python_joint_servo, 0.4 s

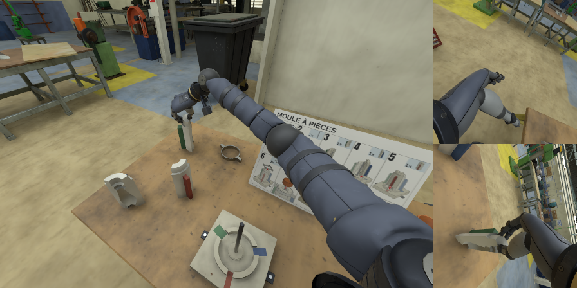R joints 76 17 -53 52 76 -66 -63, 747 -94 166, 42 -7 -91, 17 99 0, 14, tips 16 28 124, 24 58 125, 7 56 125, -9 41 58, -21 41 53. L joints -25 52 77 136 70 -101 98, 344 488 279, 67 -40 -62, -27 -91 30, 96, tips 15 12 123, 21 -106 124, 4 -106 125, -13 -107 122, -28 -104 102. Torso joints 638. Base. Head -19 41. Camera 131 -28 557, 71 -25 -66, -33 -94 0
right.servo_j([1.328, 0.292, -0.920, 0.915, 1.331, -1.159, -1.107])
right.gripper.move(0.014)
right.move_thumb(0.016, 0.028, 0.124)
right.move_index(0.024, 0.058, 0.125)
right.move_middle(0.007, 0.056, 0.125)
right.move_ring(-0.009, 0.041, 0.058)
right.move_little(-0.021, 0.041, 0.053)
left.servo_j([-0.433, 0.913, 1.336, 2.367, 1.221, -1.770, 1.717])
left.gripper.move(0.096)
left.move_thumb(0.015, 0.012, 0.123)
left.move_index(0.021, -0.106, 0.124)
left.move_middle(0.004, -0.106, 0.125)
left.move_ring(-0.013, -0.107, 0.122)
left.move_little(-0.028, -0.104, 0.102)
torso.move(0.638)
base.move(0.000, 0.000, 0.000)
head.move(-0.334, 0.722)

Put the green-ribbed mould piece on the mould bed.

right.servo_j([1.333, 0.294, -0.919, 0.924, 1.331, -1.165, -1.099])
right.gripper.move(0.000)
right.move_thumb(0.017, 0.052, 0.116)
right.move_index(0.021, 0.046, 0.121)
right.move_middle(0.006, 0.045, 0.120)
right.move_ring(-0.010, 0.042, 0.057)
right.move_little(-0.021, 0.042, 0.051)
left.servo_j([-0.433, 0.910, 1.339, 2.368, 1.222, -1.771, 1.715])
